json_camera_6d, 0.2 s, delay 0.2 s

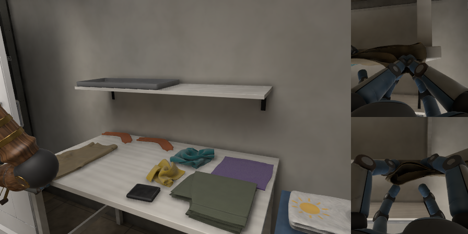R -619 282 1108, 42 28 86, -48 -74 47, 64, tips 0 -40 179, 42 0 179, 0 43 179, -45 0 178. L -772 275 1175, 48 41 77, -81 55 21, 9, tips 0 0 179, 6 -10 182, -1 -28 169, -16 -10 180. Base. Camera 545, -3 -97 -25
{"right": {"position": [-0.619, 0.282, 1.108], "rotation": [-0.768, 0.616, 0.179, -0.482, -0.738, 0.473], "gripper": 0.064, "thumb": [0.000, -0.040, 0.179], "index": [0.042, 0.000, 0.179], "middle": [0.000, 0.043, 0.179], "ring": [-0.045, 0.000, 0.178]}, "left": {"position": [-0.772, 0.275, 1.175], "rotation": [0.337, 0.729, -0.596, -0.808, 0.549, 0.214], "gripper": 0.009, "thumb": [0.000, 0.000, 0.179], "index": [0.006, -0.010, 0.182], "middle": [-0.001, -0.028, 0.169], "ring": [-0.016, -0.010, 0.180]}, "base": [0.000, 0.000, 0.000]}

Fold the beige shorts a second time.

{"right": {"position": [-0.617, 0.283, 1.104], "rotation": [-0.767, 0.616, 0.179, -0.481, -0.738, 0.473], "gripper": 0.052, "thumb": [0.000, -0.034, 0.179], "index": [0.035, 0.000, 0.179], "middle": [0.000, 0.037, 0.179], "ring": [-0.039, 0.000, 0.178]}, "left": {"position": [-0.772, 0.275, 1.176], "rotation": [0.337, 0.728, -0.597, -0.808, 0.549, 0.213], "gripper": 0.000, "thumb": [0.000, -0.034, 0.154], "index": [-0.048, 0.000, 0.136], "middle": [0.000, -0.014, 0.163], "ring": [0.035, 0.000, 0.139]}, "base": [0.000, 0.000, 0.000]}
